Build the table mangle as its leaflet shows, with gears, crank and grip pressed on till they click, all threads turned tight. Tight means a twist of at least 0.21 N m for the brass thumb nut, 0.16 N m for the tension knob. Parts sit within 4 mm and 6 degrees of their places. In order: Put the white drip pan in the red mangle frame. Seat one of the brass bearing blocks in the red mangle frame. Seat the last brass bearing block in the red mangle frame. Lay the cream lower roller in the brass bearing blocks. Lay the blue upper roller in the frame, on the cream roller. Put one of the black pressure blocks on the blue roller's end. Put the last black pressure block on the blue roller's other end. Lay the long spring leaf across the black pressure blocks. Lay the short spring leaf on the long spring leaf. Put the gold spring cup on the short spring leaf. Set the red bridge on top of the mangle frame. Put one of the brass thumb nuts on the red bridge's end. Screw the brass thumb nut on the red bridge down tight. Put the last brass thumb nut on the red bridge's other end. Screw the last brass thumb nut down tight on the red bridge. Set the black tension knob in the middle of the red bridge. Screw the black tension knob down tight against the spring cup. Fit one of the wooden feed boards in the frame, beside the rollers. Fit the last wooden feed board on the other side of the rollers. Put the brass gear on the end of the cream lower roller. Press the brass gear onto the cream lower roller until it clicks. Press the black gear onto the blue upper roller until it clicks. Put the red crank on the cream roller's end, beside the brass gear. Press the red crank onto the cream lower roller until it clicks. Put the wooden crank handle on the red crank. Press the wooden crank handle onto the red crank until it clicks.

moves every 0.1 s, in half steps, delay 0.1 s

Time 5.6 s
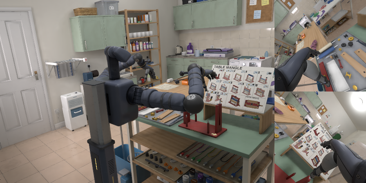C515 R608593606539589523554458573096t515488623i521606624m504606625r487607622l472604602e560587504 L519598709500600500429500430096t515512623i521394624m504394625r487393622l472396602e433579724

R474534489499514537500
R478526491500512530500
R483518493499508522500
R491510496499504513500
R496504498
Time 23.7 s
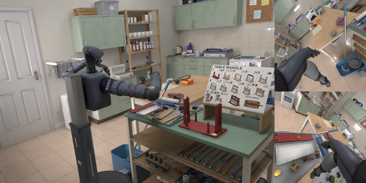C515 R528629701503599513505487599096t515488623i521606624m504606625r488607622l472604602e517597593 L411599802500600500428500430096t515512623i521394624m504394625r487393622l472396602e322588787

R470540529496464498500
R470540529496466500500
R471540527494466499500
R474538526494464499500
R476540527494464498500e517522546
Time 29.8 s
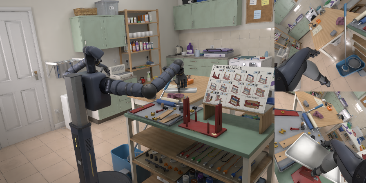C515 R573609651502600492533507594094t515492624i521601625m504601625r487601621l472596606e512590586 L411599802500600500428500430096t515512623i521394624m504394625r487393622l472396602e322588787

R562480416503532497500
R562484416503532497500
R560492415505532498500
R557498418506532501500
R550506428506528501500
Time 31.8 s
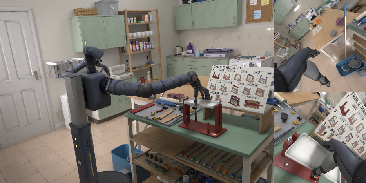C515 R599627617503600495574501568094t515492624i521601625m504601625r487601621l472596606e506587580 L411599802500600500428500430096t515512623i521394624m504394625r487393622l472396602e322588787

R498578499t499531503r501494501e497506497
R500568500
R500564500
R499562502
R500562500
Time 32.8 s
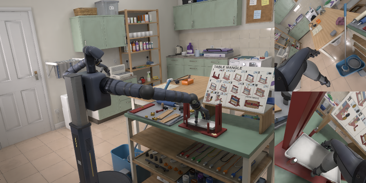C515 R599662617503600495574501568094t514492624i521601625m504601625r488601622l472596606e508590582 L411599802500600500428500430096t515512623i521394624m504394625r487393622l472396602e322588787

R498522499t500531503
R500512500
hold
hold
R500500500
Rt501523503i500487502m500493500r500496501
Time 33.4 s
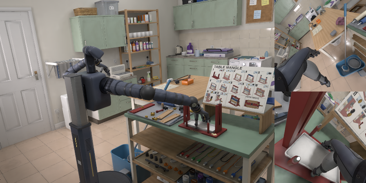C515 R599666617503600495574501567094t514491624i521601625m504601625r488601622l472596606e509592583 L411599802500600500428500430096t515512623i521394624m504394625r487393622l472396602e322588787

Rt500508502i500496501m500498500r500499500
Rt500499500i500501500m500501500r500501500l500501500
Rt500498499i500502500m500502500r500502500l500502499
Rt500498499i500503499m500504500r500504500l500503498
Rl500504498
R500502500
Ri500501500
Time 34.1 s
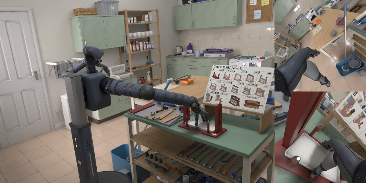C515 R599666617503600495574501567096t515487622i521604624m504605625r488605622l473597606e509592583 L411599802500600500428500430096t515512623i521394624m504394625r487393622l472396602e322588787

Rl499502499
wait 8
Rt500500499
Rt500499499
Rt500498498
Rt500497499
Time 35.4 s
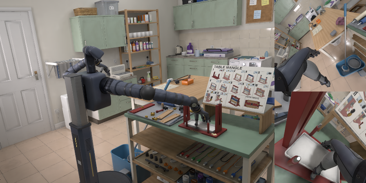C515 R599667617503600495574501567096t514486621i521605624m504605625r488605622l472599605e509592583 L411599802500600500428500430096t515512623i521394624m504394625r487393622l472396602e322588787

Rt500500501
Rt501503502r500501500l500505497
hold
Rt501502501
Rt501502501
hold
Rt500502501
hold
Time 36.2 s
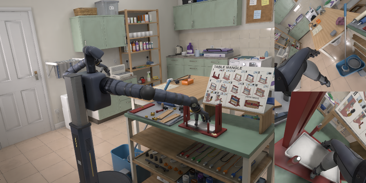C515 R599667617503600495574501567096t515488623i521605624m504605625r487606622l473601604e509592583 L411599802500600500428500430096t515512623i521394624m504394625r487393622l472396602e322588787

R500496500
R500480500t500501500
R500462500
R500452500t500499500
R498452499
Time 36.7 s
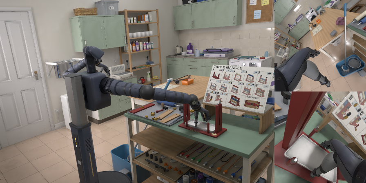C515 R599661617503600495574501568096t515490623i521605624m504605625r487606622l473601604e508591582 L411599802500600500428500430096t515512623i521394624m504394625r487393622l472396602e322588787

R500452500
R500452500
R500452500
R500452500
R500454500
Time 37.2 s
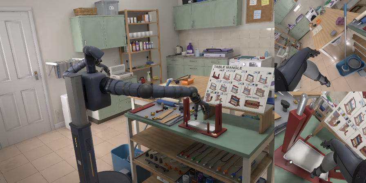C515 R599648617503600495574501567096t515488623i521605624m504605625r487606622l473601604e506588580 L411599802500600500428500430096t515512623i521394624m504394625r487393622l472396602e322588787

R500460500
R499476502
hold
hold
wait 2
Ri499500500m500494500r500499500
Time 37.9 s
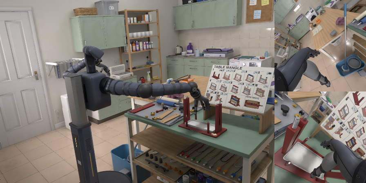C515 R599641617503600495574501567096t515488623i521605624m504605625r487606622l473601604e506587580 L411599802500600500428500430096t515512623i521394624m504394625r487393622l472396602e322588787

Ri497500500m500468494r500480500l500496502
Ri495500500m501445473r501448487l503465504
Rt500499500m502450457r502438457l506441484
Ri497500500m501473461r502459448l506447457
Rm500492480r501486464l501476455
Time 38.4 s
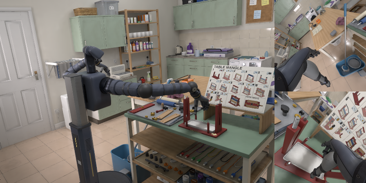C515 R599641617503600495574501567073t515488623i516605624m505547591r489544594l478550599e506587580 L411599802500600500428500430096t515512623i521394624m504394625r487393622l472396602e322588787

Rm501498493l501497475
Rm501499494r501500498l500501491
Rr501501495l501500496
Rm500500497r500501496
hold
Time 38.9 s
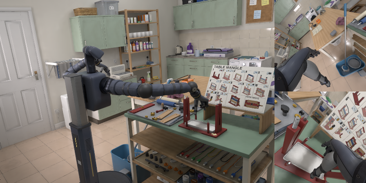C515 R599641617503600495574501567071t515488623i515604624m506543575r490540568l479539561e506587580 L411599802500600500428500430096t515512623i521394624m504394625r487393622l472396602e322588787

hold
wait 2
R468494493501498503500t500512501i500493501
R435488485504496506500t500517501i500488501e455472463
R407484479505494509500t500515501i500488501
R394484483504490511500t500512500i500493499
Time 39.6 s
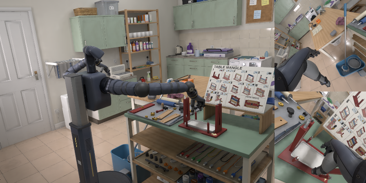C515 R590640615500600497572502569052t515501624i515594627m506543574r490540567l479539560e501584576 L411599802500600500428500430096t515512623i521394624m504394625r487393622l472396602e322588787

R390488492504488515500t500513500i500492499
R392494508506488516500t500513500i500491500
R398502526507486518500t500504500i500489500
R402508541507484518500t500502500i500495500
R410514557507482518500t500502500i500495500
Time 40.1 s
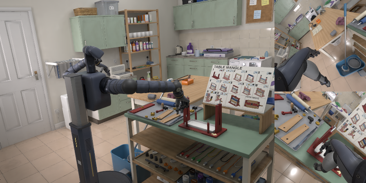C515 R561638617488599501564507577031t515515624i515580626m506543574r490540567l479539560e483575566 L411599802500600500428500430096t515512623i521394624m504394625r487393622l472396602e322588787

R421518573509482519500i500496500
R432522582508484521500t500501500i500497500
R441526588509484519500t501511498i501488498m500500498r500500498l500500498
R448526595509484519500t500501500i500499500m500501500r500500499l500500499
R454524598511484520500
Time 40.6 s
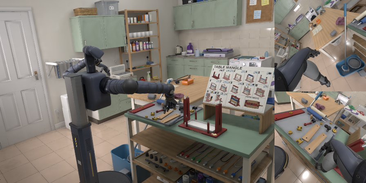C515 R540644638470595505549511586020t516522624i516570625m506543573r490540566l479539559e483575566 L411599802500600500428500430096t515512623i521394624m504394625r487393622l472396602e322588787

R461522601512484518500m500500501r500500501l500500501
R466522601512486518500
R468522604512486518500i500501500
R472520606512484518500
R477518605514484519500
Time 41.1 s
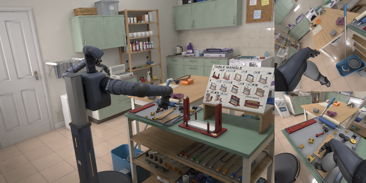C515 R529650665453588508534509594026t515518624i515575626m506544574r490540566l478539560e499584575 L411599801500600500428500430096t515512623i521394624m504394625r487393622l472396602e322588787

R480518602514484519500
R483516591513486516500
R487516577513488516500
R490522559513490516500
R493530543510492513500
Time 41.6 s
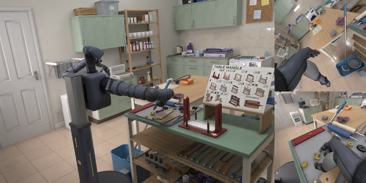C515 R524654690438577510520503598026t515518624i515575626m506543574r490540566l478539560e515597591 L411599802500600500428500430096t515512623i521394624m504394625r487393622l472396602e322588787

R497522523506496507500
hold
hold
hold
hold
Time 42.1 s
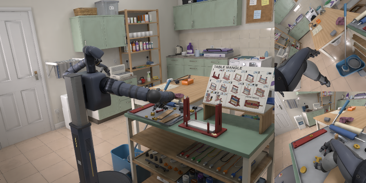C515 R523657694434574511517500599026t515518624i515575626m506543574r490540566l478539560e519602597 L411599802500600500428500430096t515512623i521394624m504394625r487393622l472396602e322588787

hold
R500518500500498500500
R497534501
R497540501
R500536500
R500528500
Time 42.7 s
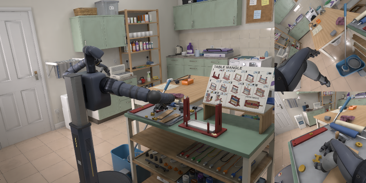C515 R523663694434574511516500599026t515518624i515575626m506543574r490540566l478539560e519604598 L411599802500600500428500430096t515512623i521394624m504394625r487393622l472396602e322588787

R500520500
R500510500499500497500
hold
hold
Rt500505500i500495500
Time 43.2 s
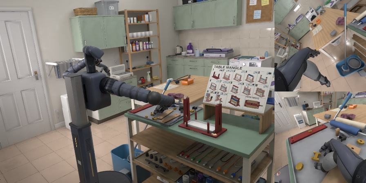C515 R523668694434575511516500599026t515518624i515575626m506543574r490540566l478539560e519606599 L411599802500600500428500430096t515512623i521394624m504394625r487393622l472396602e322588787

hold
Rt500505500i500494500
Rt500504500i500494500
Rt500504500i500494500
Rt500504500i500494500
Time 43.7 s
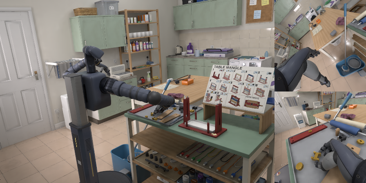C515 R523668694434575511516500599017t515524624i515569626m506543574r490540566l478539560e519606599 L411599802500600500428500430096t515512623i521394624m504394625r487393622l472396602e322588787

Rt500501500i500497499
Rt501509498i501490497m500500499r500500498l501500499
Rt501517495i502482494m500500497r500500497l501500497
Rt502522493i503479493
Rm500500497r500500497l501500497
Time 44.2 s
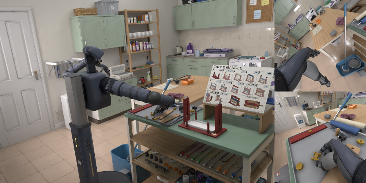C515 R523668694434575510516500599014t515526624i515566625m506544572r490540564l479539558e519606599 L411599802500600500428500430096t515512623i521394624m504394625r487393622l472396602e322588787

Rt502522494i504478493m500500497r500500497l501501497
Rt502521494m500500497
Rm500500497r500500497l500500498
Rm500500497l500500498
R500498500m500500497r500501497l500500498
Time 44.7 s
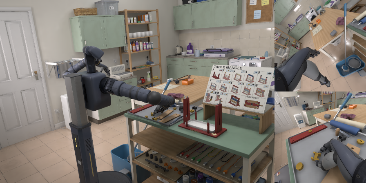C515 R523668694434575511516500599013t515526624i516565626m506544568r490540560l479540554e519606599 L411599802500600500428500430096t515512623i521394624m504394625r487393622l472396602e322588787

R500486500
R500468500m500500497r500501498l500501499
R500448500
R501432498500504500500
R507430494500516500500m500501499r500501499l500501499
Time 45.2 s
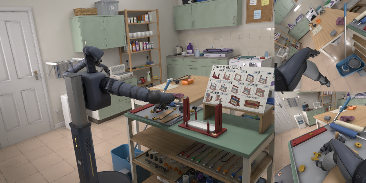C515 R523660694434575511516500599013t515526624i516565626m506544564r490541557l478541552e519604597 L411599802500600500428500430096t515512623i521394624m504394625r487393622l472396602e322588787

R515436491500530500500
R522446485498536499500
R527452483498536499500r499501499
R533456479498536499500
R536458476496536500500
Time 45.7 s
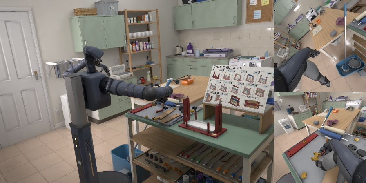C515 R529644691441575528544501590014t515526624i516565626m506545563r490542556l478542551e513595587 L411599801500600500428500430096t515512623i521394624m504394625r487393622l472396602e322588787

R538458473496536500500
R541460470496534498500
R543462466499534497500
R544462462499536497500e467482471
R545462461496536498500
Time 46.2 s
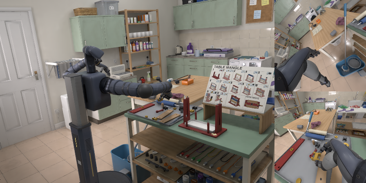C515 R540634684454577544571503571014t515526624i516565626m506545563r490542556l478542551e505587579 L411599802500600500428500430096t515512623i521394624m504394625r487393622l472396602e322588787

R546460459496536498500
R545462456499536497500
R545464456499536497500
R543464455499536497500t503522493r500501500
R542464453499536497500
